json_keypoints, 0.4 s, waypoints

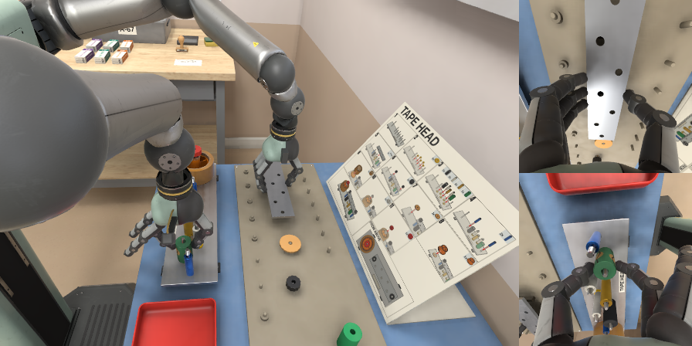R 405 -126 64, 0 0 -100, -100 1 0, 27, tips 0 -24 144, 23 100 132, 0 21 146, -23 100 132. L 633 80 42, -1 -1 -100, 100 0 -1, 51, tips 0 35 145, 23 -33 147, 0 -33 147, -23 -34 147. Base. Camera 476 -539 583, 14 77 -63, 99 -12 7
{"right": {"points": [404.7, -125.7, 184.0, 428.7, -125.9, 64.0, 381.4, -125.5, 63.9], "thumb": [0.0, -24.2, 144.4], "index": [23.0, 99.8, 131.6], "middle": [0.0, 20.8, 146.1], "ring": [-23.0, 99.8, 131.6]}, "left": {"points": [634.2, 81.8, 162.4, 668.4, 80.3, 42.0, 597.3, 80.6, 42.8], "thumb": [0.0, 35.4, 145.0], "index": [23.0, -33.5, 146.5], "middle": [0.0, -33.4, 146.7], "ring": [-23.0, -33.6, 146.6]}, "base": [0.0, 0.0, 0.000]}

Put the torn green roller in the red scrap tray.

{"right": {"points": [404.0, -125.3, 230.8, 420.2, -125.4, 110.8, 388.5, -125.1, 110.7], "thumb": [0.0, -14.8, 141.9], "index": [23.0, 90.2, 139.1], "middle": [0.0, 5.8, 141.1], "ring": [-23.0, 90.3, 139.1]}, "left": {"points": [634.2, 81.8, 163.1, 661.0, 80.4, 42.8, 604.9, 80.5, 43.4], "thumb": [0.0, 22.1, 142.7], "index": [23.0, -26.6, 145.5], "middle": [0.0, -26.3, 144.9], "ring": [-23.0, -26.7, 145.6]}, "base": [-0.1, 0.1, 0.000]}
